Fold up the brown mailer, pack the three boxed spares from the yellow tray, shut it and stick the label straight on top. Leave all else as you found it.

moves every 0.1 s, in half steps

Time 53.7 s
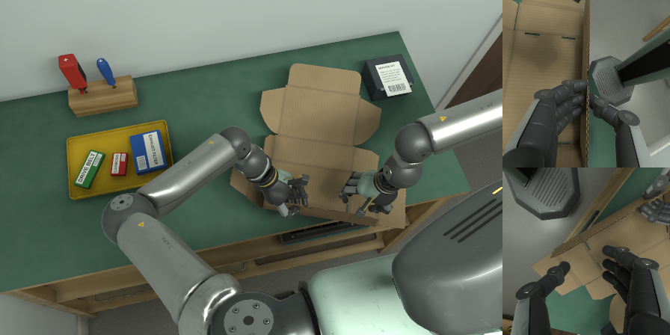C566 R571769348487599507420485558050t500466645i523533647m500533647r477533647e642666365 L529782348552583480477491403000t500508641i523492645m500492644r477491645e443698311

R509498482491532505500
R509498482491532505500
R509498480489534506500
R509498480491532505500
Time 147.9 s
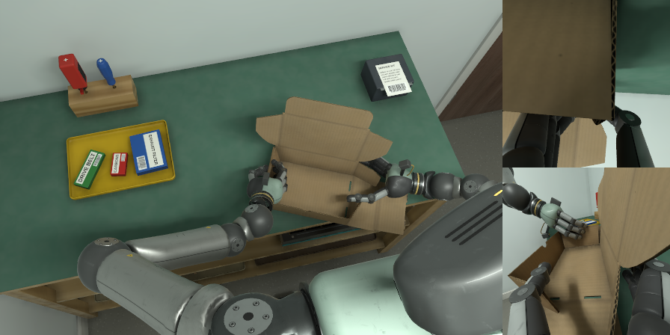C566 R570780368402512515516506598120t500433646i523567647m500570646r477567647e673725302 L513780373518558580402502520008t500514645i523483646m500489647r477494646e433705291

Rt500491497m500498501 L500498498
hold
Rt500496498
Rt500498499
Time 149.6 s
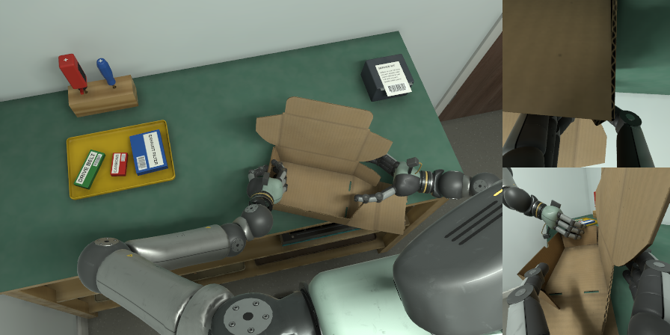C566 R576777368403515517518508598118t500431645i523567647m500567647r477567646e678720299 L513780373518557580402502520008t500514645i523483646m500488648r477494646e433705291

R548504485492506487500 L498508498
R547508487494506487500i500501500r500501500 L498510498m500506498
R537516488499504482500t500499500
R521526489503500479500
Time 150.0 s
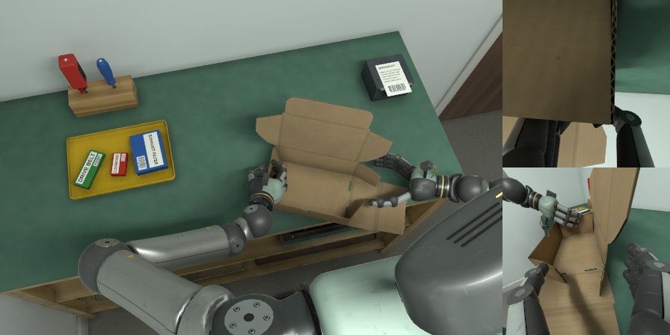C566 R586780365406527520523509597118t500431645i523567647m500567647r477567646e684714295 L513780373518557580402502520007t500514645i523484645m500489647r477494646e433705291

R507536491507498477500
R499538492511496476500
R497526496507496483500
hold
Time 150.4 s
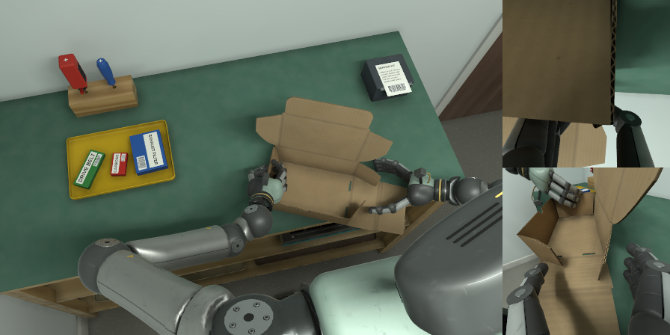C566 R587787364411540520522500598119t500430645i523568647m500567647r477568646e685713297 L513780373518557580402502521007t500514645i523484645m500489647r477494646e433705291

R500500498
hold
Rt500503500i500498500m500499500r500497500
R495498497t500506500i500495500m500495500r500494500
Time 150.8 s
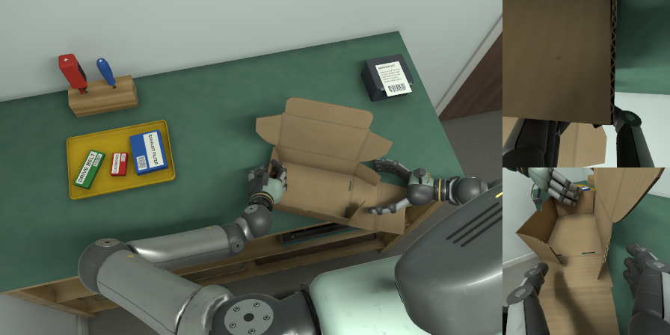C566 R587787364411541520522500598119t500430645i523568647m500567647r477568646e685713297 L513780373518557580402502521007t500514645i523484645m500489647r477494646e433705291

R493500493t500509500i500492500m500492500r500491500
R492500489t500511500i500490500m500490500r500490500
R492500489i500490500m500490500r500495500
R493498491t500507500i500495500m500496500r500494500
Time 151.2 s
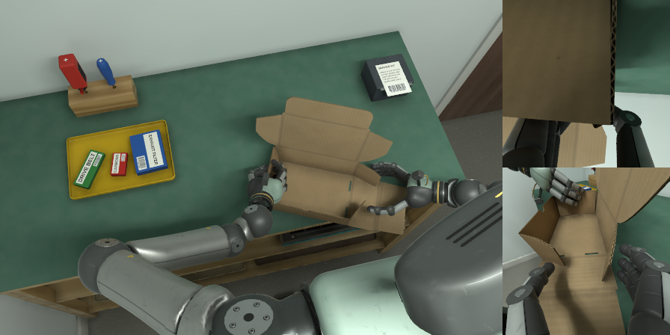C566 R586788362411541520522500598097t500442645i523556647m500556647r477557646e685713296 L513780373518557580402502521007t500514645i523484645m500489647r477494646e433705291

R493498491t500505500i500495500m500496500r500495500 Lr500505498
R493500493t500502501m500497500r500495500
R493500493t500496500i500499500m500499500r500499500
R491498491t500499500m500497500r500496500
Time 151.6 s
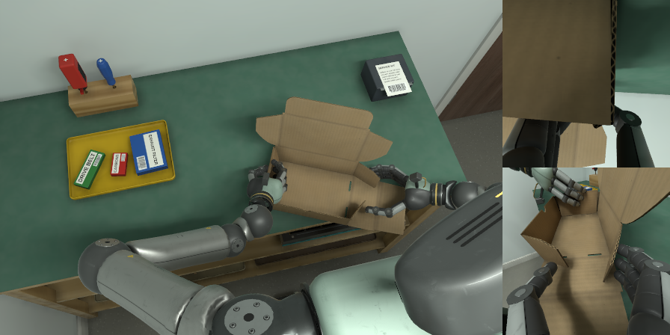C566 R584788361411541520522500598091t500444645i523553647m500552647r477552646e685713295 L513780373518557580402502521007t500514645i523484645m500489647r477494646e433705291

R489498492t500504499m500494500r500493500
R487500492t500508500m500491500r500490500
R485500492t500510500m500490500r500494500
R485498494t500511500m500495500r500495500
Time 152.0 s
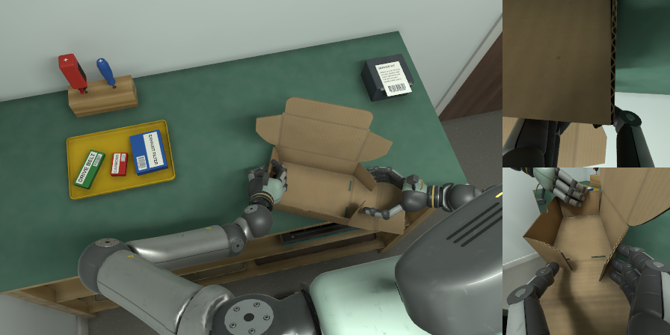C566 R582788359411541520522500598078t500449645i523554646m500545647r477544646e684714294 L513780373518557580402502521007t500514645i523484645m500489647r477494646e433705291

R483498495m500501500r500495500
R475498496t500507500m500502500r500495500
R465498499t500497500i500497500m500498500r500499500
R450498506t500499500i500495501m500494500r500498500
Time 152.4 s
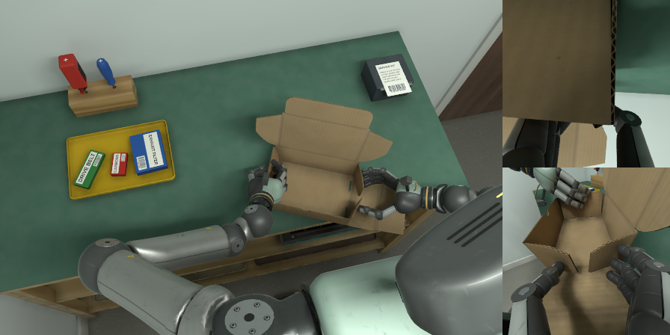C566 R577788358411541520522500598070t500457645i523554646m500544647r477539646e682717294 L513780373518557580402502520007t500514645i523484645m500489647r477494646e433705291

R443498511t500503500i500492501m500491500r500495500
R458498506t500505500
Rt500507499i500494500m500494499r500496500
Rt500508499i500494499m500496499r500497500
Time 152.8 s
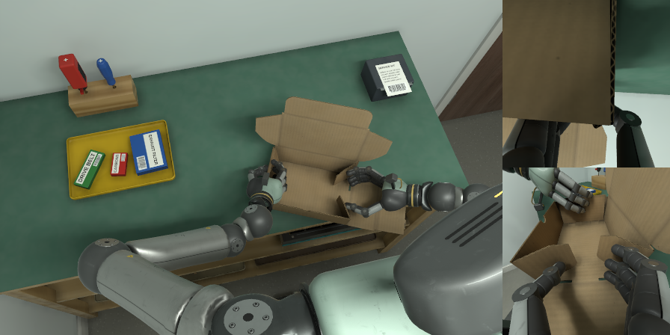C566 R569787360411541520522500598059t500459645i523545647m500536647r477535646e678721296 L513780374518557580402502521007t500514645i523484645m500489647r477494646e433705291

Rt500509499i500493500
Rt500510499i500493500m500498500r500498500
Rt500509499i500493500m500498500r500498500
Rt500504499m500499500
